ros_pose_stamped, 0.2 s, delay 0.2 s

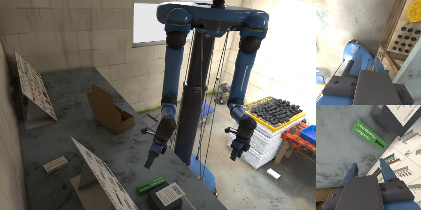R 543 -346 968, 10 -33 -94, 95 -24 19, 66. L 468 132 936, 0 0 -100, 53 -85 -1, 36. Base. Camera 1266 -394 1739, -85 8 -52, 4 100 8
right_pose: {position: {x: 0.5429, y: -0.3460, z: 0.9679}, orientation: {x: 0.785, y: 0.594, z: -0.060, w: 0.164}}
right_gripper: {position: 0.0655}
left_pose: {position: {x: 0.4677, y: 0.1317, z: 0.9357}, orientation: {x: -0.962, y: -0.275, z: 0.001, w: 0.003}}
left_gripper: {position: 0.0362}
base: {forward: 0.0000, left: 0.0000, turn_left: 0.000}

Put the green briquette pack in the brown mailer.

right_pose: {position: {x: 0.5893, y: -0.3276, z: 0.9428}, orientation: {x: 0.597, y: 0.785, z: -0.075, w: 0.144}}
base: {forward: -0.0001, left: 0.0000, turn_left: 0.000}
